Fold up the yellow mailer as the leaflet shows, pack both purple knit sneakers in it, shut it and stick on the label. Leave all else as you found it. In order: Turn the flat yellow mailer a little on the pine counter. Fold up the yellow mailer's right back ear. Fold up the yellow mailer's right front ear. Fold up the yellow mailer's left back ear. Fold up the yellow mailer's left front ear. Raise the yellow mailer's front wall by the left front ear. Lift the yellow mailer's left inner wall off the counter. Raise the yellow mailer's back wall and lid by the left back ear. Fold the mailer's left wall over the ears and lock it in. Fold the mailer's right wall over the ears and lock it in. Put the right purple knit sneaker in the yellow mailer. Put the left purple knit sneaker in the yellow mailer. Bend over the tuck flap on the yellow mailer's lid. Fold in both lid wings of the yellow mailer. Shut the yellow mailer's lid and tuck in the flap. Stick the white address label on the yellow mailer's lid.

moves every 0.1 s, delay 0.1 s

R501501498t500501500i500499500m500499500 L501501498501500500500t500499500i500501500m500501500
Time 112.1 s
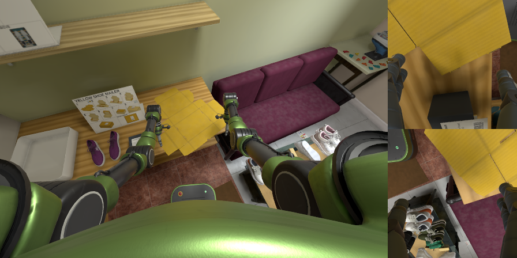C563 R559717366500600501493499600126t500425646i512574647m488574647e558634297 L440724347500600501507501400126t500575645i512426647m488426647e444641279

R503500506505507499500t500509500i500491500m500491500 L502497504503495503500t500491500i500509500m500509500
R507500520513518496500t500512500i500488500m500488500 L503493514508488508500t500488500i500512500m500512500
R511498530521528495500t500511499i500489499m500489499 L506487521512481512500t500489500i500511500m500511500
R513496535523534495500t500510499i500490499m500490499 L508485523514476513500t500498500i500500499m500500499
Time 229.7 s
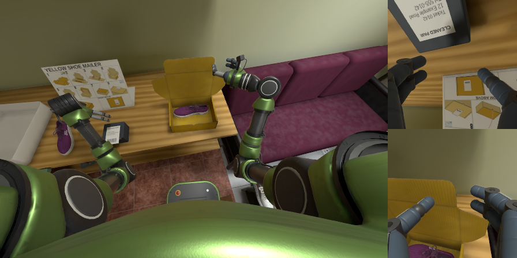C564 R531598377465520591593500536052t500465645i512534646m488534647e559648268 L362656341517594529402513517074t500546646i512455647m488455647e416644261

L417507480498475495500
L418508480499475495500
L418509481499476495500
L419510481499476495500
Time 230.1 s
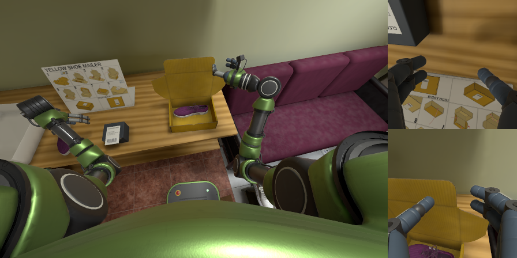C564 R531598377465520591593500536052t500465645i512534646m488534647e559648268 L334658335515594532403520488074t500546646i512455647m488455647e401636264

L419510481499475495500
L419510480499475495500
L428509482500477496500
L453506487500485498500
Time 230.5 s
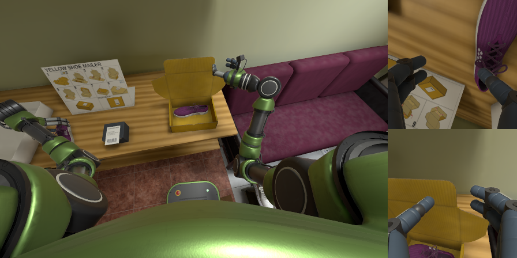C564 R531598377465520591593500536052t500465645i512534646m488534647e559648268 L305662329513593535412527460074t500546646i512455647m488455647e383621267

hold
L497500498
L502499499500499501500
hold
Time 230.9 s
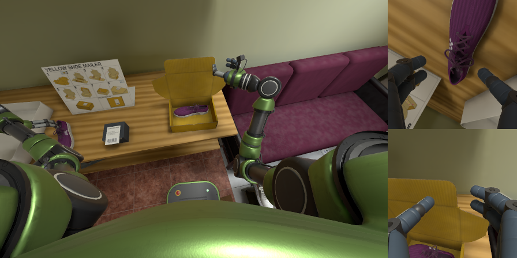C564 R531598377465520591593500536052t500465645i512534646m488534647e559648268 L297663327510593536417528452074t500546646i512455647m488455647e380617267

hold
L501520502500501500500t500495500i500505500m500505500
L501539505500503500500
L502552505501503502500i500505500m500505500
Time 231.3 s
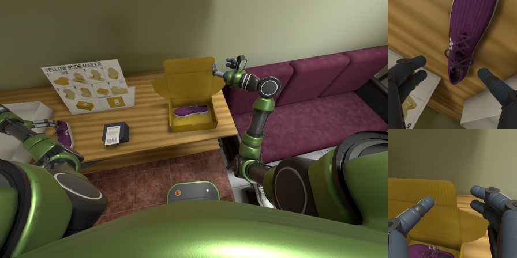C564 R531598377465520591593500536052t500465645i512534646m488534647e559648268 L296666328510593536416528452070t500544646i512457647m488457647e379616268

L503551501502501504500t500495500i500505500m500505500
L504539498t500495500i500505500m500505500
L504524497502499504500t500495500i500505500m500505500
L503510498t500495500i500505500m500500499
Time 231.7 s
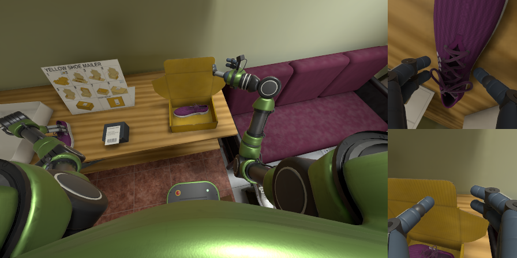C564 R531598377465520591593500536052t500465645i512534646m488534647e559648268 L296681329509593536415526454060t500539646i512462647m488462647e381618267

Lt500501500i500505500m500499500
L503502498t500496499m500504499
Lt500486497i500511498m500512498
Lt500476494i500518497m500519497
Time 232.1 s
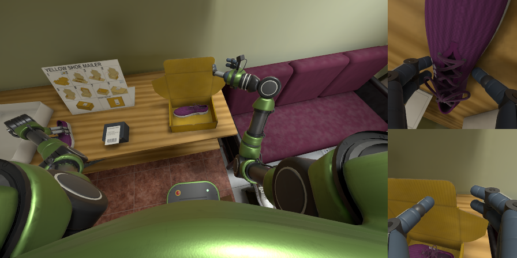C564 R531598377465520591593500536052t500465645i512534646m488534647e558648269 L296684330506592538414524454055t500537645i512464647m488464646e381619267

Lt500475493i500521496m500517497
Lt500475493i500523495m500517497
hold
hold
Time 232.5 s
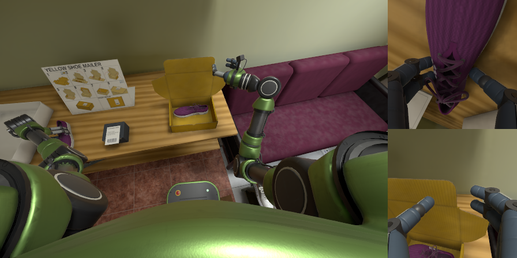C564 R531598377465520591593500536052t500465645i512534646m488534647e559648269 L296684329506592538415525454048t500533644i512466646m488469646e382619267

hold
L503484498
L503468498
L502452499
L505448499500501500500
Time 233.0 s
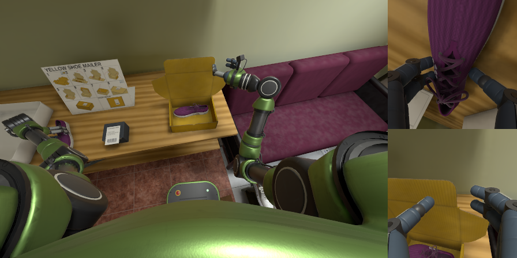C564 R531598377465520591593500536052t500465645i512534646m488534647e559648268 L296680329507592538415525454047t500532644i512467646m488470646e382620267

L515448500500505500500
L528452502500509500500
L547464505500515500500
L562478507500519499500
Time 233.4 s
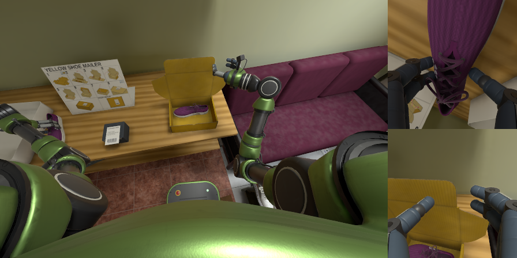C564 R531598377465520591593500536052t500465645i512534646m488534647e559648268 L302661330508592537412524460047t500532644i512467646m488470646e386624266

L573489508500522499500
L577495509500524499500
L578498509500525499500
L578499509500525499500
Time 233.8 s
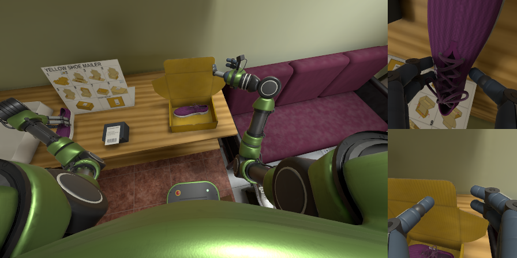C564 R531598377465520591593500536052t500465645i512534646m488534647e559648268 L326657333517593534404524483047t500532644i512467646m488470646e398634264

L578499509500525499500
L578499509500524499500
L578499509500524499500
L578498510501524499500
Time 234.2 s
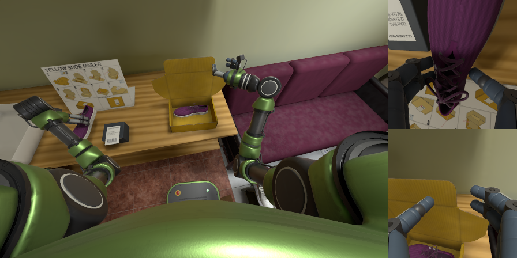C564 R531598377465520591593500536052t500465645i512534646m488534647e559648268 L352656337526593527404524511047t500532644i512467646m488470646e411641262

L577498510501525499500
L578498510500525499500
L577499509500525500500
L578499509500524500500
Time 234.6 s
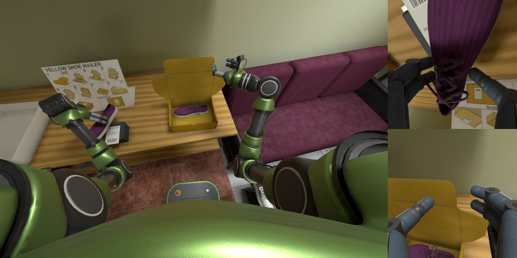C564 R531598377465520591593500536052t500465645i512534646m488534647e559648268 L378656340533592519411524538047t500532644i512467646m488470646e421646260

L577499509500524499500
L577498510500524499500
L576499509500524499500
L575499509500523499500
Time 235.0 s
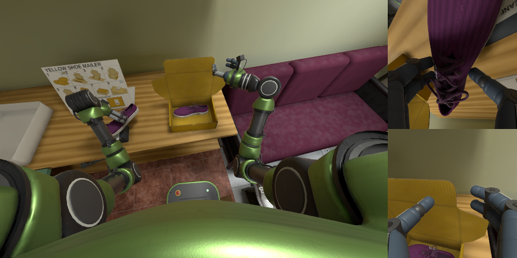C564 R531598377465520591593500536052t500465645i512534646m488534647e558648268 L404655343537593508425524561047t500532644i512467646m488470646e430648260

L574499509500521499500
L572499509500519499500
L569500508500517499500
L567501507500516499500
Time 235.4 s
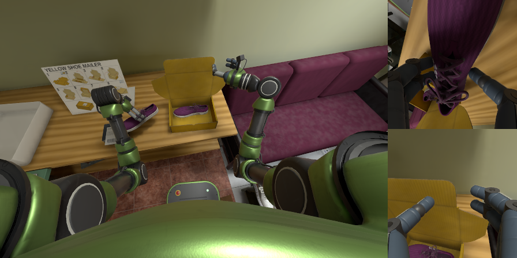C564 R531598377465520591593500536052t500465645i512534646m488534647e558648268 L430655347538593499443525578047t500532644i512467646m488470646e437648261

L566501507500515499500
L566501507501514500500
L565501508501514500500
L565502507501514500500
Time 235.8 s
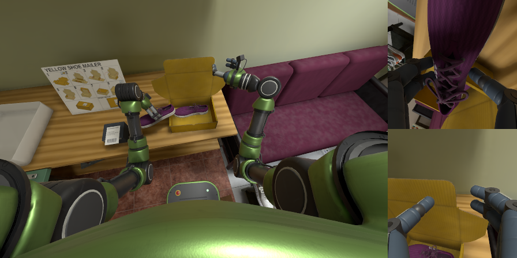C564 R531598377465520591593500536052t500465645i512534646m488534647e558648268 L452655349537593492457525587047t500532644i512467646m488470646e443647263

L565502508500513499500
L565501507500513499500
L565501507500513499500
L565501507500514499500
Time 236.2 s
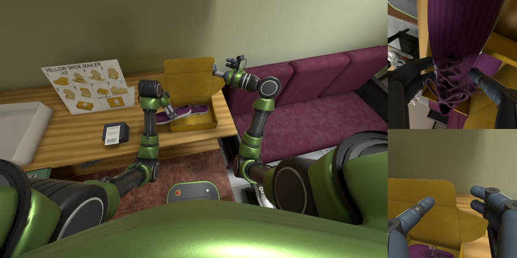C564 R531598377465520591593500536052t500465645i512534646m488534647e558648268 L475656352536592486472525593047t500532644i512467646m488470646e450645268

L566501507500514500500
L562501507500513500500
L544500504501509500500
hold
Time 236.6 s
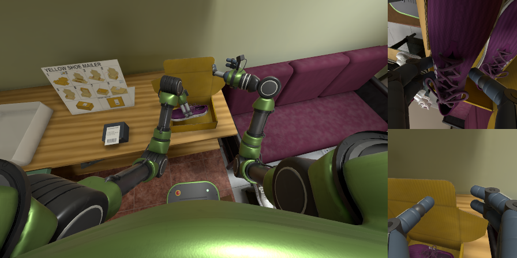C564 R531598377465520591593500536052t500465645i512534646m488534647e558648268 L497657355533592480487525596047t500532644i512467646m488470646e458641273

hold
hold
L498500499500500499500
hold
